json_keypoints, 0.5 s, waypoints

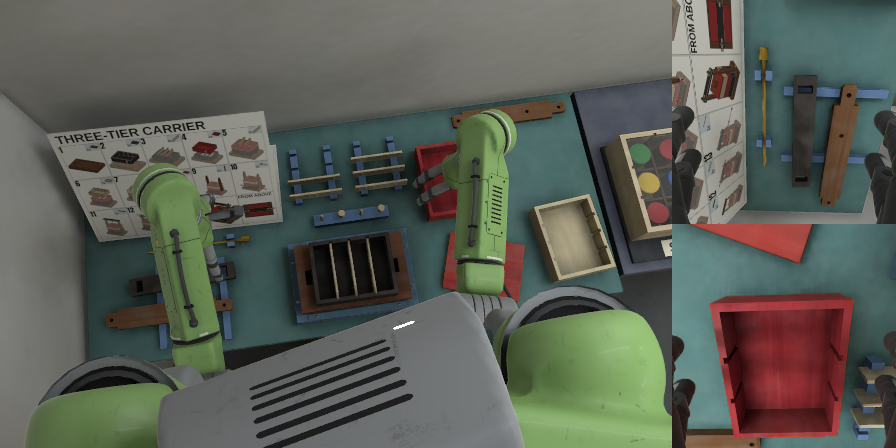R 446 -289 81, 0 0 -100, 0 100 0, 126, tips 19 -80 144, 18 79 143, -18 79 144, -18 -79 144. L 392 209 173, 0 0 -100, -100 0 0, 126, tips 18 74 147, 18 -74 147, -18 -74 147, -18 74 147. Base. Camera 94 4 1235, 26 -3 -96, -15 -99 -1
{"right": {"points": [446.5, -288.6, 201.2, 446.4, -361.8, 81.3, 446.2, -215.7, 81.1], "thumb": [18.6, -80.0, 143.9], "index": [18.4, 79.3, 143.4], "middle": [-18.4, 79.4, 143.6], "ring": [-18.4, -79.5, 143.7]}, "left": {"points": [391.5, 209.2, 293.0, 318.5, 209.1, 173.0, 464.6, 209.6, 173.0], "thumb": [18.4, 74.0, 146.6], "index": [18.4, -74.0, 146.6], "middle": [-18.4, -74.0, 146.6], "ring": [-18.4, 74.1, 146.6]}, "base": [0.0, 0.0, 0.000]}

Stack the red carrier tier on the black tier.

{"right": {"points": [448.8, -290.6, 157.3, 449.1, -363.7, 37.3, 448.0, -217.6, 37.2], "thumb": [18.6, -79.9, 144.3], "index": [18.4, 79.9, 143.1], "middle": [-18.4, 79.0, 143.3], "ring": [-18.4, -79.9, 143.0]}, "left": {"points": [391.4, 209.2, 293.0, 318.4, 209.2, 173.0, 464.5, 209.6, 173.1], "index": [18.4, -74.1, 146.5], "middle": [-18.4, -74.1, 146.5]}}
